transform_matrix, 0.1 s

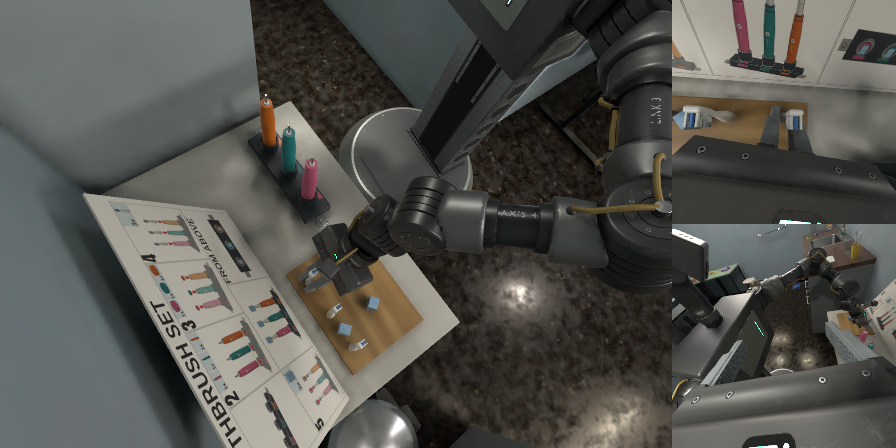R 351 -138 1288, -28 89 -35, 96 29 -5, 110. L 656 322 810, 59 -3 -81, -5 -100 0, 12. Base. Camera 754 425 1500, -27 -24 -93, -87 49 12
right matrix: -0.060 0.957 -0.285 0.351 0.349 0.288 0.892 -0.138 0.935 -0.046 -0.351 1.288; gripper: 0.110
left matrix: 0.808 -0.054 0.587 0.656 -0.041 -0.999 -0.035 0.322 0.588 0.004 -0.809 0.810; gripper: 0.012
base: 0.000 0.000 0.000

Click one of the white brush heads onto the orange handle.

right matrix: -0.061 0.957 -0.285 0.350 0.349 0.288 0.892 -0.138 0.935 -0.045 -0.351 1.288
left matrix: 0.807 -0.053 0.588 0.656 -0.041 -0.999 -0.034 0.322 0.589 0.004 -0.808 0.823; gripper: 0.000
